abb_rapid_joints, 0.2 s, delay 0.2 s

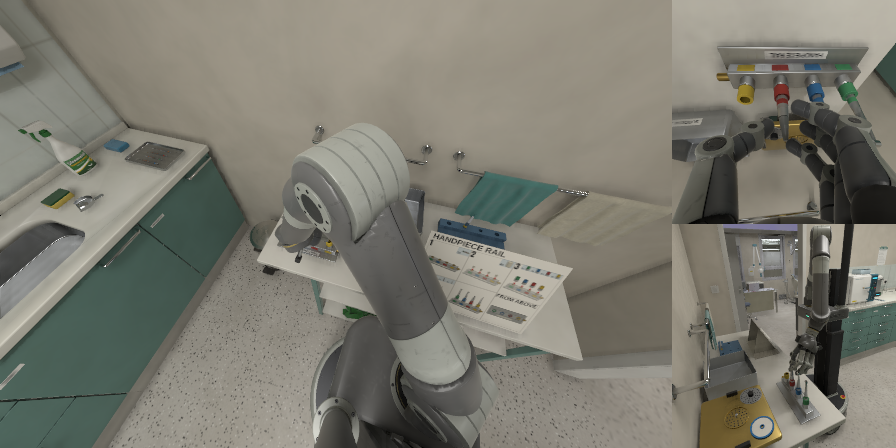R joints -62 35 -2 121 -95 28 47, 433 424 154, 55 11 -83, -3 99 11, 34, tips 0 -25 176, 30 17 176, 0 32 178, -30 14 176. Torso joints 846. Base. Camera 8 180 904, 54 19 -82, 33 -95 0
MoveAbsJ [-62.4,34.9,-2.0,120.8,-95.0,27.8,46.8], vmax, fine, tool0;
g_MoveTo 33.9;
Set_thumb [0.0,-25.4,175.7];
Set_index [30.3,17.2,176.5];
Set_middle [0.0,31.8,178.2];
Set_ring [-30.3,14.2,176.2];
Set_torso [845.6];
Set_base [0.0,0.0,0.0];

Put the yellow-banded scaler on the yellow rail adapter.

MoveAbsJ [-59.3,20.7,1.4,128.1,-81.8,29.8,29.6], vmax, fine, tool0;
g_MoveTo 27.7;
Set_thumb [0.0,-26.4,175.6];
Set_index [30.3,23.6,178.0];
Set_middle [0.0,24.3,178.2];
Set_ring [-30.3,22.9,178.0];
